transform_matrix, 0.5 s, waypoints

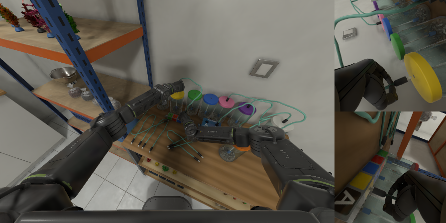R 624 -130 78, 81 -44 -38, 51 86 9, 0, tips 15 31 90, 16 45 92, 6 38 53, -9 36 47, -18 35 43. L 742 -75 231, 92 -5 -39, 2 100 -8, 0, tips 15 -30 91, 16 -44 93, 5 -38 52, -9 -37 47, -18 -35 42. Base. Head 0 49. Camera 133 -1 673, 66 0 -75, 0 -100 0
right matrix: -0.283 0.506 0.815 0.624 0.267 0.857 -0.440 -0.130 -0.921 0.093 -0.378 0.078; gripper: 0.000; thumb: 0.015 0.031 0.090; index: 0.016 0.045 0.092; middle: 0.006 0.038 0.053; ring: -0.009 0.036 0.047; little: -0.018 0.035 0.043
left matrix: -0.397 0.016 0.918 0.742 -0.071 0.996 -0.047 -0.075 -0.915 -0.084 -0.394 0.231; gripper: 0.000; thumb: 0.015 -0.030 0.091; index: 0.016 -0.044 0.093; middle: 0.005 -0.038 0.052; ring: -0.009 -0.037 0.047; little: -0.018 -0.035 0.042
base: 0.000 0.000 0.000
head: -0.001 0.849

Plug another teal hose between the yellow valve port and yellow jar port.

right matrix: -0.284 0.505 0.815 0.624 0.267 0.858 -0.439 -0.130 -0.921 0.093 -0.379 0.076; thumb: 0.019 0.058 0.067; index: 0.023 0.018 0.066; little: -0.018 0.035 0.042
left matrix: -0.398 0.015 0.917 0.744 -0.071 0.996 -0.047 -0.076 -0.915 -0.084 -0.395 0.221; thumb: 0.016 -0.044 0.083; index: 0.019 -0.031 0.083; middle: 0.005 -0.038 0.053; ring: -0.009 -0.037 0.046; little: -0.018 -0.034 0.043
head: 0.001 0.848
